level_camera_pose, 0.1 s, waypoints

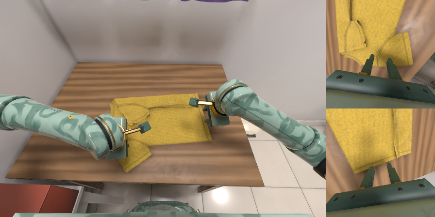R 173 458 294, -3 93 36, -9 -36 93, 36. L -132 454 192, -3 93 36, 8 36 -93, 36. Base. Head 0 54. Camera 561, 0 81 58, 100 0 0
R543615323497593536491464593036 L467614298497593536508536407036 B500500500 E500500

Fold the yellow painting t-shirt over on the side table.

R544616319499597522491478597036 L468615292498597522509522403036 E501500
